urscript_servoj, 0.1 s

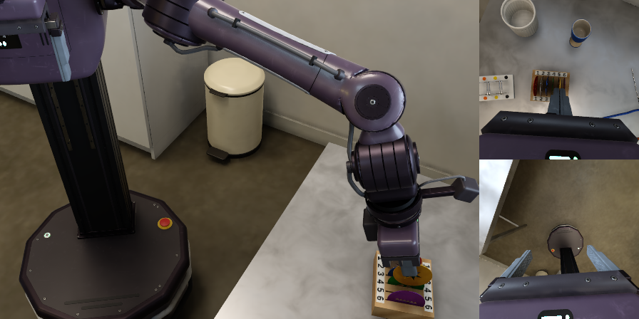R joints 148 1 -102 87 -84 58 173, 372 62 319, 0 0 -100, 0 -100 0, 110. L joints 109 10 118 51 53 34 86, 612 585 103, 12 32 -94, 94 -34 0, 0. Torso joints 665. Camera 1004 284 735, -71 10 -70, 13 99 0
servoj([2.5817, 0.0110, -1.7821, 1.5182, -1.4645, 1.0182, 3.0162]) # right
rq_move(0) # right
servoj([1.8949, 0.1687, 2.0517, 0.8899, 0.9262, 0.5966, 1.5063]) # left
rq_move(255) # left
set_torso([0.665])

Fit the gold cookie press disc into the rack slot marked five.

servoj([1.8630, 0.1699, 2.0623, 0.8910, 0.9040, 0.5759, 1.5118]) # left
